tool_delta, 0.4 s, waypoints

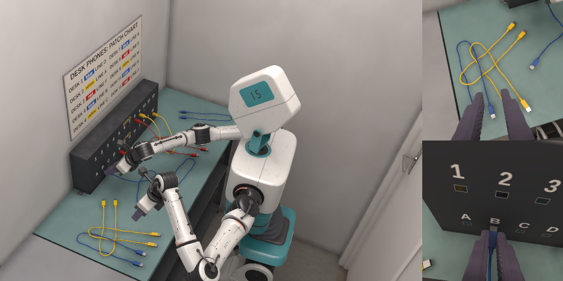R -278 1404 1330, -61 75 24, 37 0 93, 13. L -111 1266 1002, -35 91 20, 50 1 86, 28. Camera 1472, 8 66 75, 99 -12 0

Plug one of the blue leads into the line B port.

R509500508500501500487 L500500500
